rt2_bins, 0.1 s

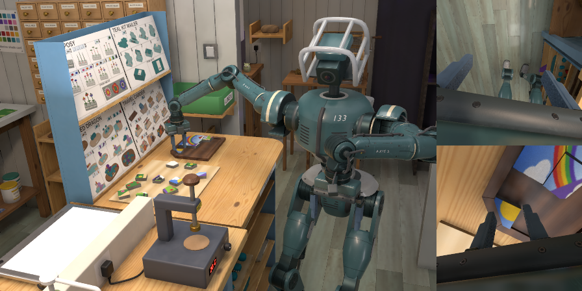R 50 -750 43, 0 0 -100, -88 48 0, 43. L 537 215 211, 0 0 -100, 0 -100 0, 110. Base. Camera 1554 583 886, -74 -54 -39, -57 82 -5

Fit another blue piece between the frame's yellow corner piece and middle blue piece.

0 134 132 136 128 128 132 124 128 128 128 128 128 128 0 128 128 128
